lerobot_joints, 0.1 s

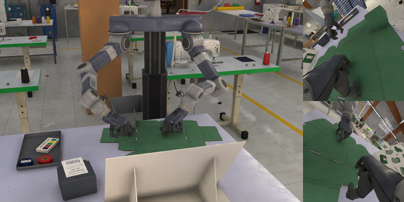R joints 32 69 -76 40 112 -70 -80, 620 -174 37, 3 16 -99, 24 96 16, 30, tips 16 15 107, 16 78 108, 6 43 74, -10 41 66, -22 39 59. L joints 33 44 -66 80 60 -67 -35, 517 57 -1, 1 0 -100, -43 90 0, 31, tips 16 -15 107, 16 -79 108, 6 -44 75, -10 -40 66, -21 -39 60. Torso joints 646. Base. Camera 1942 -94 732, -93 3 -36, 4 100 0
{"right_j1.pos": 31.9, "right_j2.pos": 68.8, "right_j3.pos": -75.9, "right_j4.pos": 40.1, "right_j5.pos": 111.8, "right_j6.pos": -69.8, "right_j7.pos": -80.4, "right_grip.pos": 31, "right_thumb_x.pos": 16.2, "right_thumb_y.pos": 15.5, "right_thumb_z.pos": 107.1, "right_index_x.pos": 16.4, "right_index_y.pos": 78.0, "right_index_z.pos": 107.7, "right_middle_x.pos": 6.4, "right_middle_y.pos": 43.4, "right_middle_z.pos": 74.1, "right_ring_x.pos": -9.7, "right_ring_y.pos": 40.6, "right_ring_z.pos": 65.7, "right_little_x.pos": -21.7, "right_little_y.pos": 38.8, "right_little_z.pos": 59.3, "left_j1.pos": 32.9, "left_j2.pos": 44.0, "left_j3.pos": -66.0, "left_j4.pos": 80.1, "left_j5.pos": 59.8, "left_j6.pos": -67.3, "left_j7.pos": -34.5, "left_grip.pos": 32, "left_thumb_x.pos": 16.0, "left_thumb_y.pos": -15.5, "left_thumb_z.pos": 107.1, "left_index_x.pos": 15.7, "left_index_y.pos": -79.2, "left_index_z.pos": 107.5, "left_middle_x.pos": 6.3, "left_middle_y.pos": -43.5, "left_middle_z.pos": 74.7, "left_ring_x.pos": -9.8, "left_ring_y.pos": -40.0, "left_ring_z.pos": 66.4, "left_little_x.pos": -21.3, "left_little_y.pos": -39.0, "left_little_z.pos": 60.0, "t1.pos": 646.2, "forward.pos": 0.0, "left.pos": 0.0, "turn_left.pos": 0.0}

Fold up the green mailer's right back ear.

{"right_j1.pos": 30.2, "right_j2.pos": 69.2, "right_j3.pos": -75.0, "right_j4.pos": 36.4, "right_j5.pos": 111.9, "right_j6.pos": -70.1, "right_j7.pos": -82.0, "right_grip.pos": 32, "right_thumb_x.pos": 16.1, "right_thumb_y.pos": 15.2, "right_thumb_z.pos": 107.1, "right_index_x.pos": 16.5, "right_index_y.pos": 78.2, "right_index_z.pos": 107.7, "right_middle_x.pos": 6.4, "right_middle_y.pos": 43.4, "right_middle_z.pos": 74.2, "right_ring_x.pos": -9.7, "right_ring_y.pos": 40.7, "right_ring_z.pos": 65.9, "right_little_x.pos": -21.3, "right_little_y.pos": 38.7, "right_little_z.pos": 59.4, "left_j1.pos": 32.9, "left_j2.pos": 43.1, "left_j3.pos": -66.4, "left_j4.pos": 78.7, "left_j5.pos": 59.9, "left_j6.pos": -66.3, "left_j7.pos": -35.9, "left_grip.pos": 36, "left_thumb_x.pos": 15.0, "left_thumb_y.pos": -13.5, "left_thumb_z.pos": 108.1, "left_index_x.pos": 14.9, "left_index_y.pos": -81.7, "left_index_z.pos": 109.4, "left_middle_x.pos": 6.3, "left_middle_y.pos": -43.5, "left_middle_z.pos": 74.5, "left_ring_x.pos": -10.7, "left_ring_y.pos": -40.1, "left_ring_z.pos": 66.0, "left_little_x.pos": -21.0, "left_little_y.pos": -39.0, "left_little_z.pos": 60.3, "t1.pos": 645.4, "forward.pos": 0.0, "left.pos": 0.0, "turn_left.pos": 0.0}
